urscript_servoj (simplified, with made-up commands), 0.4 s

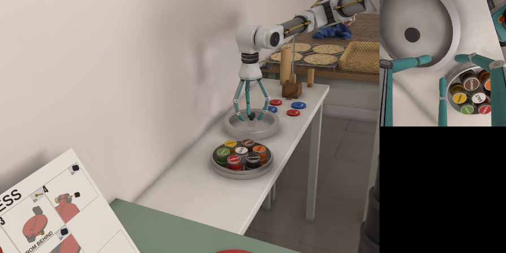R joints 59 55 -76 122 69 -87 -47, 478 -216 94, 0 3 -100, -36 93 3, 53, tips 0 -33 200, 29 17 200, -28 16 199. Torso joints 440. Camera 190 1090 724, 34 -83 -44, -94 -34 -8
servoj([1.0285, 0.9638, -1.3304, 2.1238, 1.2053, -1.5183, -0.8161])
rq_move(178)
set_thumb([0.000, -0.033, 0.200])
set_index([0.029, 0.017, 0.200])
set_middle([-0.028, 0.016, 0.199])
set_torso([0.440])

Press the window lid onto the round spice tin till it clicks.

servoj([1.0238, 1.0732, -1.3075, 2.0567, 1.2329, -1.4882, -0.9813])
rq_move(179)
set_thumb([0.000, -0.032, 0.199])
